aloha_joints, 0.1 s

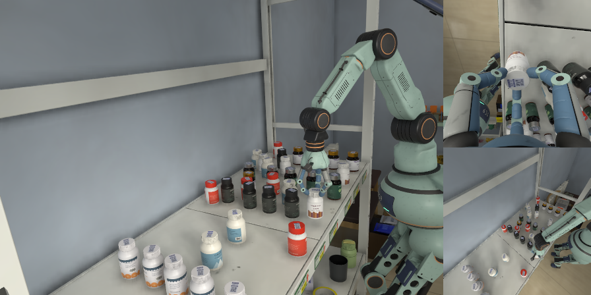R joints -30 21 107 -5 46 87, 396 231 132, 0 -1 -100, 59 -81 0, 37, tips 0 -27 145, 23 13 145, -22 12 145. Torso joints 291. Base. Camera 588 1271 601, 11 -96 -27, -99 -9 -8
[-0.525, 0.359, 1.873, -0.089, 0.811, 1.520, 0.26, 0.000, -0.027, 0.145, 0.023, 0.013, 0.145, -0.022, 0.012, 0.145, 0.291, 0.000, 0.000, 0.000]

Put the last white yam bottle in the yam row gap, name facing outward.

[-0.525, 0.358, 1.871, -0.089, 0.815, 1.520, 0.15, 0.000, -0.010, 0.138, 0.001, 0.001, 0.134, -0.001, 0.001, 0.134, 0.291, 0.000, 0.000, 0.000]
